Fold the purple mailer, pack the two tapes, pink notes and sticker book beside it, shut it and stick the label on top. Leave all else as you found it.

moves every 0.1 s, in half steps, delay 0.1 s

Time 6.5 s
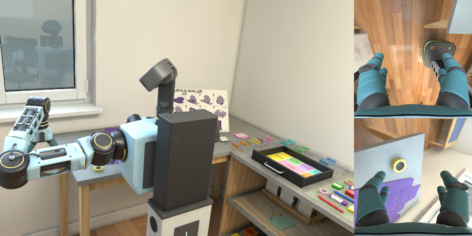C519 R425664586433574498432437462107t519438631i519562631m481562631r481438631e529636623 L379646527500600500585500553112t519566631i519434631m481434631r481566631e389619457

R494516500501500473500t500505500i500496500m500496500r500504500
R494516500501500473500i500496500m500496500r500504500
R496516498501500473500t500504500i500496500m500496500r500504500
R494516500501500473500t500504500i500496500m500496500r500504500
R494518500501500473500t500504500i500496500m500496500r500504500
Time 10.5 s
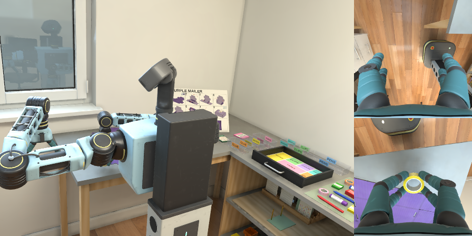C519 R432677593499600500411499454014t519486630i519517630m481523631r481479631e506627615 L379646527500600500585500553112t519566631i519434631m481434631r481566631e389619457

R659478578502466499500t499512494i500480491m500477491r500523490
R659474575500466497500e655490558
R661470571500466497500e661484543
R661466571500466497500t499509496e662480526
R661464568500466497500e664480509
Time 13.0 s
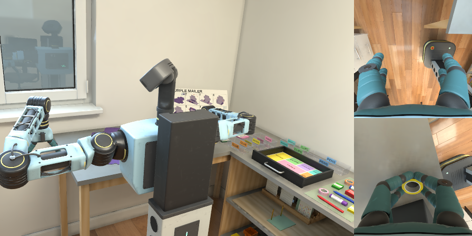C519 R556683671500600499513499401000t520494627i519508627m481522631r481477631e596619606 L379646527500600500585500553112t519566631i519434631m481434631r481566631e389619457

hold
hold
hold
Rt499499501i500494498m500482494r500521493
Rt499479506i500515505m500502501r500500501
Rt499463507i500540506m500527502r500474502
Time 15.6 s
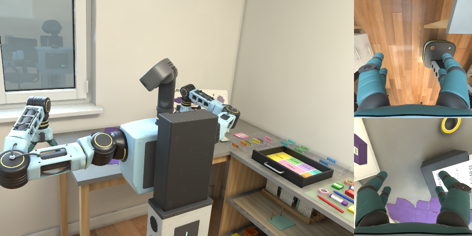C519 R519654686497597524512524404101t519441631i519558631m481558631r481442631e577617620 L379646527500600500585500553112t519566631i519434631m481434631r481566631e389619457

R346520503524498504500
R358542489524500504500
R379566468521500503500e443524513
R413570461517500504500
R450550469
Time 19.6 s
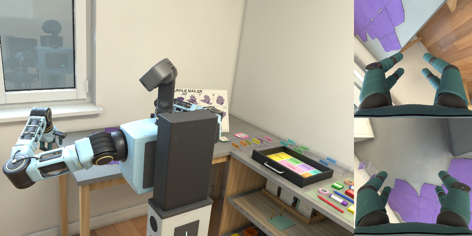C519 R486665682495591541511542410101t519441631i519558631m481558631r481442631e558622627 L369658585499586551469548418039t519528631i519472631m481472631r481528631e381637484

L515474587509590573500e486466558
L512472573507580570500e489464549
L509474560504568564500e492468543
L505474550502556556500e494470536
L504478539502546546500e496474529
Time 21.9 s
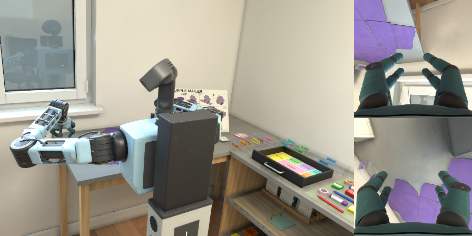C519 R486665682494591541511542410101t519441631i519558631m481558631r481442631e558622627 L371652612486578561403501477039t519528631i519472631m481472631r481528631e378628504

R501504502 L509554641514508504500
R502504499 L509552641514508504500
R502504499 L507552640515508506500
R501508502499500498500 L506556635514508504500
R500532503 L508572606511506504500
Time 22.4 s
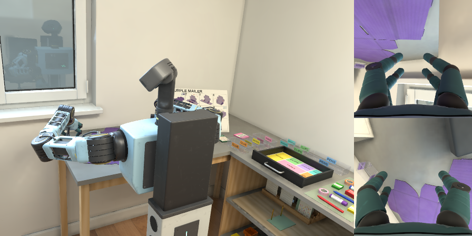C519 R485667683495591541511542410101t519441631i519558631m481558631r481442631e557623627 L371663642489572568401501484039t519528631i519472631m481472631r481528631e387633529

R500558503 L507588570508504504500
R501570502 L504586533
R502564496 L504574507504500502500
R503542485498498501500 L503548482501498502500
R502522472498496501500 L506524461500496500500e472518461
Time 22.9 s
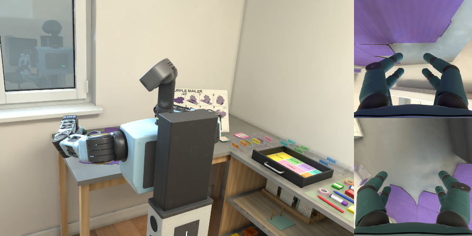C519 R486677684495591540512541409101t519441631i519558631m481558631r481442631e557626626 L372679657491569572401500487039t519528631i519472631m481472631r481528631e399636543

R502510462497492500500 L514508436493492498500
R501510460496488498500 L519508416489488496500
R499510459495486497500i500505499m500505499 L523508405485486494500
R499510459493484498500i500506499m500507499 L524508401483486496500
R501510460493484498500i500508499m500509498 L526508400482486494500i500499500
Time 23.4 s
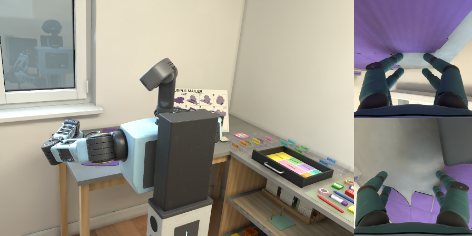C519 R486679678493592538517538409096t519441631i519553632m481553632r481442631e559627626 L375681645487571569402501481039t518528631i519473631m481472631r481528631e391640531

R501510460493484498500i500508498m500510498 L526508400482484494500
R499510459495484497500i500509498m500510498 L526508400481484493500
R499510459495484497500i500509498m500510498 L526508400481484493500t501500500
R499510459495484497500i500508498m500510497 L526508400481484493500i500498500
R499510459493484498500i500507498m500511497 L525510399482484494500t502500500
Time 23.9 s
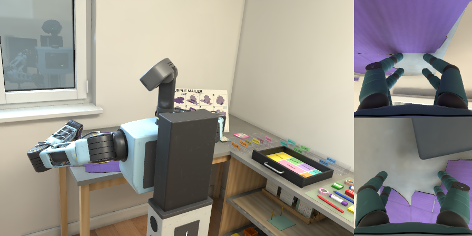C519 R486680670491594532528533410100t519441631i519558631m481555632r481442631e562627625 L380682625483579559404502470038t518528631i519473631m481472631r481528631e384640516

R499512459493482498500 L525510399482484494500i500498499
R501510457493482498500 L525510399481484493500t502501500i500499499
R501510460495484497500i500503499 L526510400481482493500
R501510460495484497500 L526510400481482493500
R501510460496484498500i500501500 L526510403484484493500i500501500e489480449
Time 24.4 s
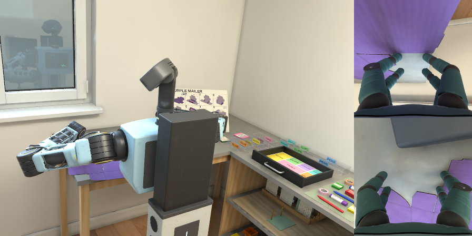C519 R485681661489596525540527412105t519441631i519562630m481560631r481442631e565627624 L386682603480586547409501459039t518527630i519471630m481472631r481528631e380638502

R502508459496484498500i500498501m500506498 L525510406484486493500t501502501
R507508458i500496501 L524508420488490495500t501503501i500501501
R512508461499494498500i500497501m500504499e519494495 L520508436492494496500i500501501
R511506473m500497501 L513506460
R507506484m500495501 L508508478496498498500
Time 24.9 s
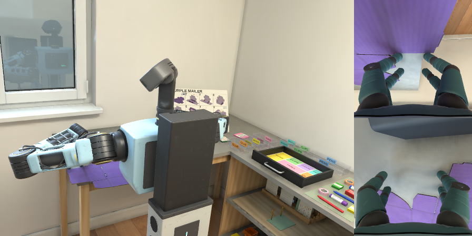C519 R486681654489597521547524415096t519441631i519554632m481564629r481442631e567627624 L391682588479590539412501452040t519528631i519472630m481472631r481528631e379634494

Ri500508499m500494502
R502506496501500502500i500509498m500496501 Li500500502
Ri500511498 Lt500500501
Ri500512497
R502504499i500512497 L502504496t499500500
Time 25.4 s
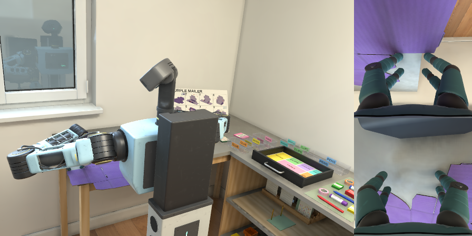C519 R487681652489597520548523415095t519441631i519553632m481559631r481442631e568626623 L392682586480590538413501451040t519529631i519473631m481472631r481528631e379634492

R502496499i500512497e503492497 L502498496t499499500e501494502
R502482499i500510497e503480497 L500486497e501480502
R502464499i500501500e502464499 L500468497i500499500e500464503
R502448496i500496501e500452500 L500448497e500454503
R503436497i500494502e500446500 L500434497i500500499e500448503
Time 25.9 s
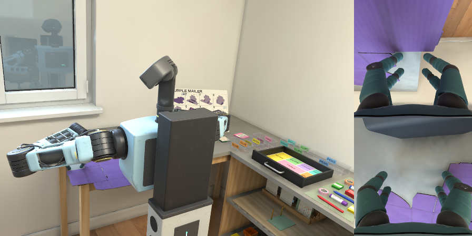C519 R487679652488597521547524415107t519441631i519565629m481558631r481442631e568624623 L392681586480591537413501451039t518528632i519472632m481472631r481528631e379631492

R502434499e498442501 L502434499t500500499e500444503
R502438499i500497501e498444501 L502440499e500444503
R500444500e498446501 L502444499e500446503
R500448497e497448500 L502448499e500448503
R500446497e497448500 L502446499e500448503
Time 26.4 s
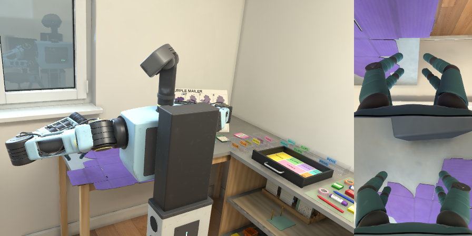C519 R487665652488597521547524415101t519441631i519559631m481558631r481442631e568610623 L392667586480591537413500451039t518528631i519472631m481472631r481528631e379618492

R500448497e497448500 L502448499e500448503
R502446499e498448501 L502448499e500448503
R502448499e498450501 L502450499e500452503
R502454499e498454501 L500454497e501454502
R502452499e497454500 L500452497e501454502
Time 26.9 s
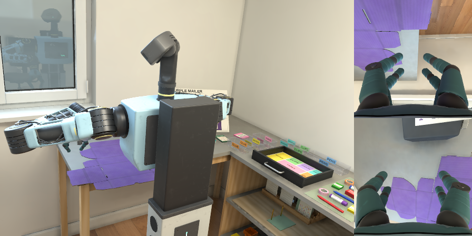C519 R487656652488597521547524415101t519441631i519559631m481558631r481442631e568601623 L392657586480591537413500451039t518528631i519472631m481472632r481528631e379609493

R502450499e497450500 L500450497e501450502
R502446499e497446500 L502446499e500448503
R500448497e498448501 L502446499e500448503
R500448497e498450501 L502448499e500450503
R502450499e497452500 L502450499e500452503
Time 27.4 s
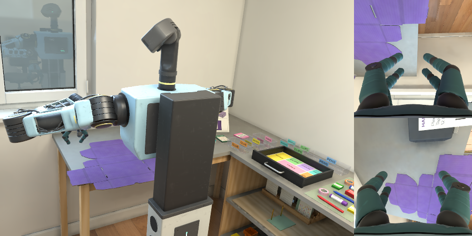C519 R487645652488597521547524415101t519441631i519559631m481558631r481442631e568591623 L392647586480591537413500451039t518528631i519472631m481472631r481528631e379598493

R502450499e497450500 L502450499e500452503
R502454499e497452500 L502454499e501452502
R502464499e497456500 L500464497e501456502
R500478497e497470500 L500476497e501470502
hold
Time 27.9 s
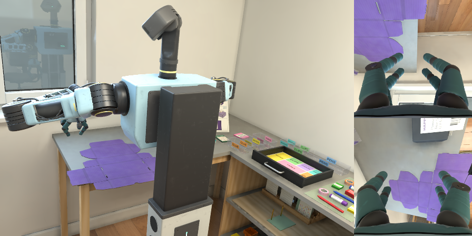C519 R487636652488597521547524415101t519441631i519559631m481558631r481442631e568581623 L392637586480591537413500451039t518528631i519472631m481472631r481528631e379588492

hold
R502496499
L502498499
hold
hold
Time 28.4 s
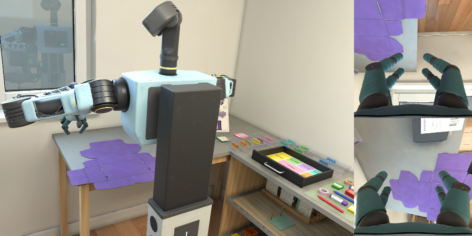C519 R487635652488597521547524415101t519441631i519559631m481558631r481442631e568579623 L392636586480591537413500451039t518528631i519472631m481472631r481528631e379587492

R485526463496500498500 L524536475494502484500
R467556426491500495500 L547572450490506466500
R455578397486500493500 L564602430486508452500
R449582386486500493500 L569610424483510446500
R449584383486500493500 L572614421482510444500
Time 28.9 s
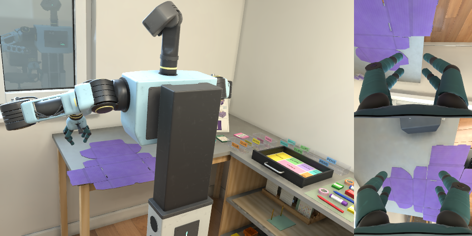C519 R482644641491598516548518414101t519441631i519559631m481558631r481442631e564582624 L399648578498595532413514454039t518528631i519472631m481472631r481528631e380587488

R449586383486500493500 L574614420484510443500
R449588383486500493500 L574606414491510442500
R449586383486500493500 L575594409498508442500
R449586383486500493500 L575576396510506440500
R452586386486500493500 L571564391519504442500
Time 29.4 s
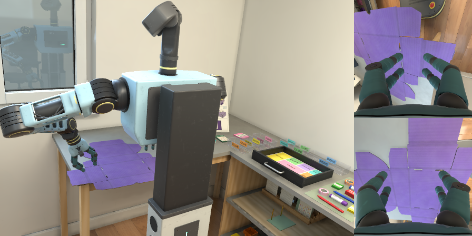C519 R471662617497600507548508413101t519441631i519559631m481558631r481442631e550593623 L416670561538589524421545458039t518528631i519472631m481472632r481528631e382590480

R458592400488500495500 L555568410521500454500
R466598419489500496500 L541576440517498467500
R479590447 L538574476510498481500
R491574474 L544558502507500489500
R501546492 L548520517
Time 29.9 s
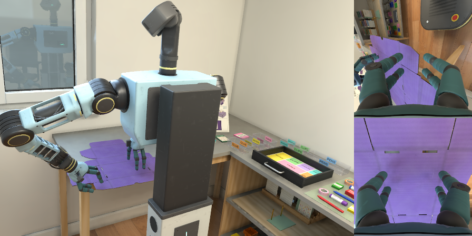C519 R464681599501600499548499412101t519441631i519559631m481558631r481442631e536605617 L427684548561572534437569465039t518528631i519472631m481472632r481528631e385592472

L549480521500500500500
R504508499 L545442522496500508500e486476512
L546422524492500515500
Rr500501500 L558422529486502524500r500499500
Rt500501500 L572436536482502531500
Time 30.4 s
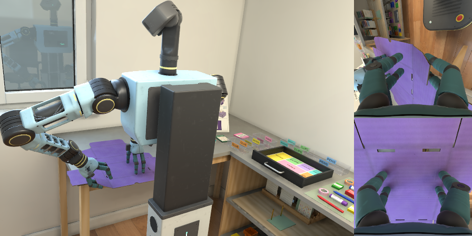C519 R464684599500600500548500412101t519441631i519559631m481558631r481441631e535607615 L438676553557576531433565464040t518529631i519472631m481472632r481529631e384593476

L580462543478500539500
Ri500499500 L581488547479498544500
Rt500502500 L574512545480496545500t500499501
Rt500502501r500501501 L566528541481496542500r500497500
L555542535481498539500
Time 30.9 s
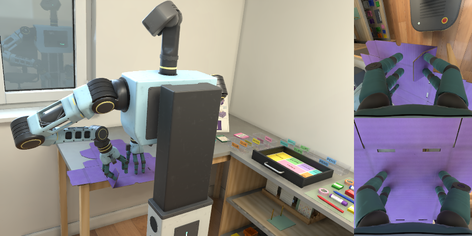C519 R464684599500600500548500412101t519441630i519559631m481558631r481441631e535607615 L451674560536592519419540457040t518528631i519472631m481472632r481529631e386603489

L547550528484498534500t501499500r500497499
Rr500502501 L533538517489500525500
L519522507
L507508502r500501500
Rt500502501
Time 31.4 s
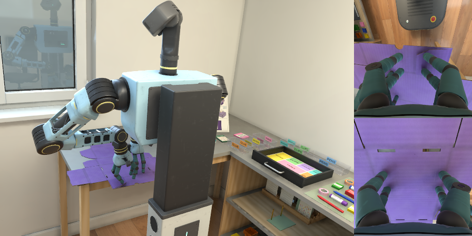C519 R464684599500600500548500412101t519441631i519559631m481558631r481441631e535607615 L458681565518598510414520453039t519528632i519472631m481472632r481527631e395614505

hold
Rm500500501r500502500 Lt499500500
L491478495502500493500r500501501
Ri500498501 L471436490507500484500
L442404486511500475500r500501501
Rt500502500 L413394487516500469500
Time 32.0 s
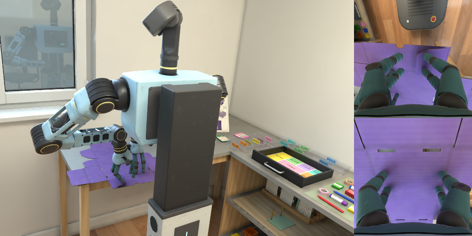C519 R464684599500600500548500412101t519442631i519558631m481558632r481442631e535607615 L456675564522597512415525454039t518528632i519472631m481472632r481528631e391610500

R504506499500500500500 L395410496519502466500
R504506499504500502500 L380436512524502467500
R505504496509500505500m500500499 L371464535529502473500
R505504496515500508500 L366492555533500477500
R506502495519500510500 L366512570536500483500
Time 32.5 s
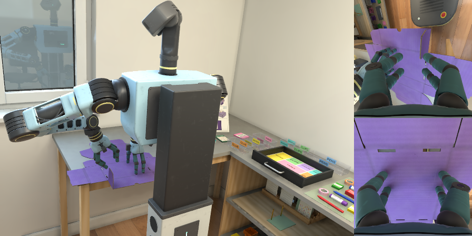C519 R464684599498600502548503412100t519442631i519558631m481558631r481442631e536607615 L434661566542587526422549461039t518528632i519472631m481472632r481528632e382592483

R506502495522500510500 L368522579538500486500
R506502495523500512500 L373524588538502489500
R506502495524500514500 L385520599538502492500
R506502495522500513500r500501501 L402526601533502496500
R505502496519500510500m500500501 L425540594527502498500
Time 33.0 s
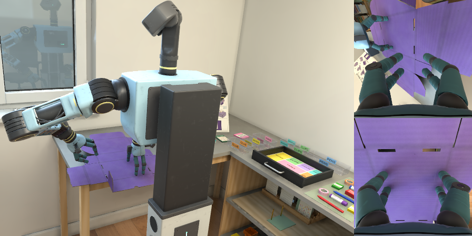C519 R464684598492598516548518414100t519442631i519558631m481558631r481442631e537607615 L410665581550575543427564475039t518528632i519472631m481472632r481528632e383596486

R504502499514500507500 L456554578519502497500
L489562561510500499500e528546568
R503504500e497498503 L520552546e522532552
L545526535e513516531
Rt499500500 L553488523498498504500e498496510
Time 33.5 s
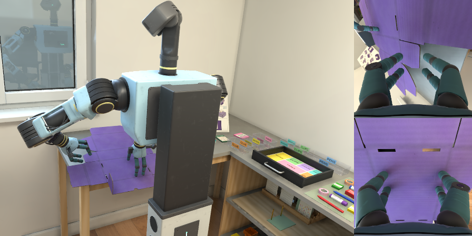C519 R464683598487596524547527416099t519443631i519558631m481558631r481442631e538608615 L401674597553568552428568484039t518528632i519472631m481472632r481528632e388607500

Ri500499500 L550448507498498507500
R503506503499500498500 L549432503491496511500
R501506504493500495500t500499500r500502500 L553436510480494514500
R500506506485500492500 L559458527470494517500
R501508507480500488500t501499500 L562484542463492518500t500500499r500498499
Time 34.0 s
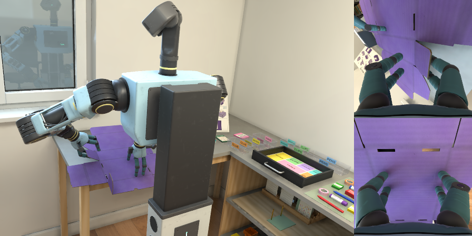C519 R464683598487597522547526415099t518442631i519558631m481558631r481441631e538607615 L411667600548573549425563479040t518528632i519472631m481472632r481529632e386602501

R499508508477500488500 L561506551460492521500
R499508508476500486500m500501499 L559526555458492522500t501499499
R501510507477500488500 L555540553460494523500
R500510506480500488500i500499500r500502501 L551552549460496523500r500498499
R501508504484500490500i500499500 L546558540464498525500t500499500r500498499
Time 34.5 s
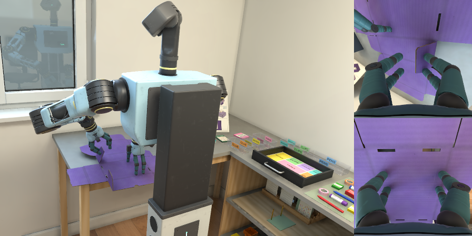C519 R464684598496600507548508413100t519442631i519558631m481558631r481442631e536606616 L422669609535589529419544461040t519528631i519472631m481472632r481529631e390602521

L543562532471498527500
R503506500495502497500 L536552522479498525500r500500501
Lr500501501
L511516504t500499500
Ri500500501m500500501
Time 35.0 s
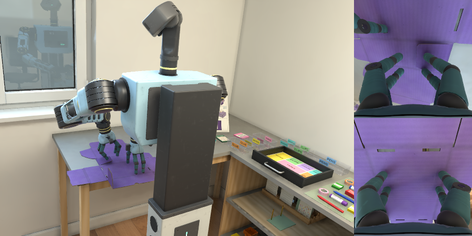C519 R464684599500600500548500412100t519441631i519558631m481559631r481441631e534606616 L430680616519598510414522453039t519528631i519472631m481472632r481527631e403603539

hold
R504506502497500500500
Rr500503500
Rm500499500 Lt500501500
R504506502499500498500 L497494497502500499500
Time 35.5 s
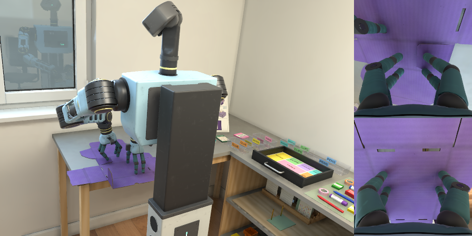C519 R464684599500600499548500412100t519442631i519558631m481559631r481442631e535606616 L430681616518598510414520453039t519527631i519472631m481472632r481527631e404603539

Rt500501500 L481456490508500485500e459484469
R504506502502498499500 L461412478518498472500r500501500
R506506500507498502500r500501501 L438384463530500464500
R507504499514498507500i500499500 L423380452539500462500
R507502496520498512500 L408396452547498463500
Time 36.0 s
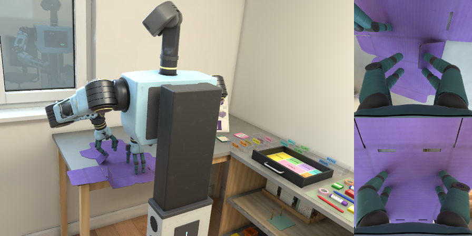C519 R464684599500600501549501413100t519442631i519559631m481559631r481443631e535606616 L425670613528594518418534454039t519528631i519472631m481472632r481528631e394600530

R507502496524498514500 L396418460553492464500
R509502498524498514500t500499500 L379452484557478465500
R509502498523498512500r500500501 L366482505558466467500
R507502499520498512500 L357510523557458465500
R507502499519500510500i500498500 L359528534555456467500
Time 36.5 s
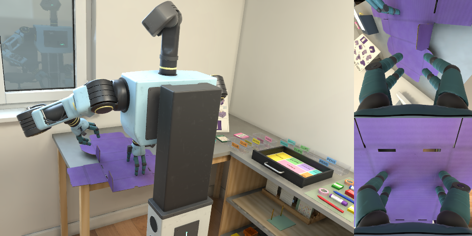C519 R464684598491598515548517414101t519442631i519559631m481559631r481442631e537607616 L404655608546571553434567467039t519528631i519472631m481472632r481528631e385600504

R506504500515500508500r500501500 L381548542547464471500
R506504500511500504500m500498501r500500499 L416564549538474476500
L472564554526486484500
L522554557517492489500
L563534560e540518558
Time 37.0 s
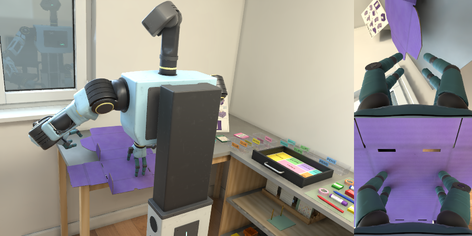C519 R464683598486596523547527416100t519441631i519558631m481558631r481442631e538607615 L383663617544542580455587479039t519528631i519472631m481472632r481528631e394612512

R504504505499500498500 L582518557503498497500
R502506506489500493500 L573510543499498498500
R502508509478500487500t500501500 L553508529493500498500
R501510510472498482500 L528508515492500496500
R499510511468498480500 L517502504r500499500
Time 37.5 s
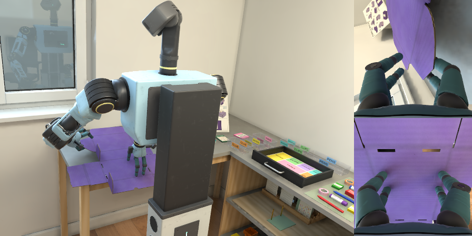C519 R464683598489598518548521415100t519441631i519558631m481558631r481441631e538607616 L395668628544538581459589481040t519528631i519472631m481472632r481528631e401615520

R501510510470500483500i500500501 L515480487505500503500
R501510507478500487500 L521454469519500510500t499498501
R502508506486500493500t500501501r500501501 L533426446534500519500
R503508503493500495500 L543408427543500524500
L553406411550500526500t500496500e500518357
